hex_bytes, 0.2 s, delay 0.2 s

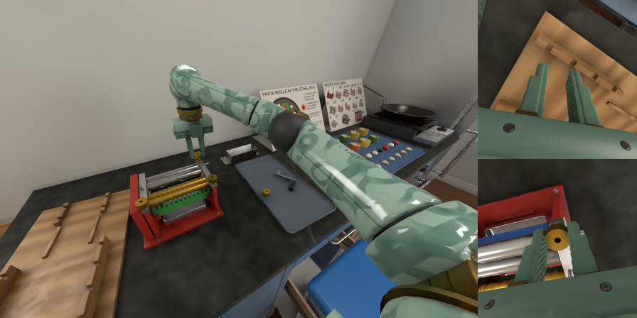R -137 281 445, 0 100 -1, 88 1 47, 23. L -448 289 10, -1 100 -1, -70 0 71, 22. Base. Head -29 34. Camera 1350, 0 56 83, 100 0 0

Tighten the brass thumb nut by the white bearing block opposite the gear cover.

7FE802802800804AD6E0D800800800800800800CDE800800800800800
